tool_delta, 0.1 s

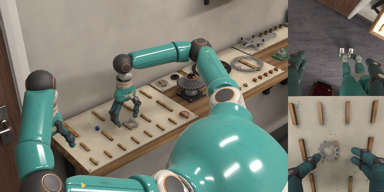R -116 1025 1467, -1 100 -2, -78 -2 -63, 66, tips 0 -42 146, 12 41 147, -12 41 147. L -280 808 980, 0 100 0, 50 0 87, 126, tips 0 75 145, 12 -74 147, -12 -74 147. Base. Camera 1913, -3 53 85, 100 5 0

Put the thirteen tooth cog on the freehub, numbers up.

R499488502500500501505t500497500i500502500m500502500 L500500500 B500500500
